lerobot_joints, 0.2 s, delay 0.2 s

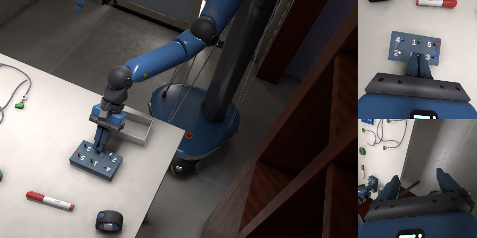R joints -17 20 96 9 -87 -151, 611 -20 202, 41 28 -87, -10 -93 -35, 94. L joints 23 23 63 -18 -58 -146, 609 500 56, 34 43 -84, 77 -63 -1, 8. Torso joints 755. Camera 655 1027 884, -30 -55 -78, -95 28 17
{"right_j1.pos": -16.9, "right_j2.pos": 19.8, "right_j3.pos": 96.1, "right_j4.pos": 8.6, "right_j5.pos": -87.1, "right_j6.pos": -151.1, "right_grip.pos": 100, "left_j1.pos": 22.6, "left_j2.pos": 23.1, "left_j3.pos": 63.2, "left_j4.pos": -18.3, "left_j5.pos": -57.8, "left_j6.pos": -146.2, "left_grip.pos": 9, "t1.pos": 754.6}

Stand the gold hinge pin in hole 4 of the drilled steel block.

{"right_j1.pos": -16.9, "right_j2.pos": 19.7, "right_j3.pos": 96.3, "right_j4.pos": 8.6, "right_j5.pos": -87.2, "right_j6.pos": -151.1, "right_grip.pos": 100, "left_j1.pos": 22.6, "left_j2.pos": 23.0, "left_j3.pos": 63.2, "left_j4.pos": -18.2, "left_j5.pos": -57.9, "left_j6.pos": -146.2, "left_grip.pos": 13, "t1.pos": 754.5}
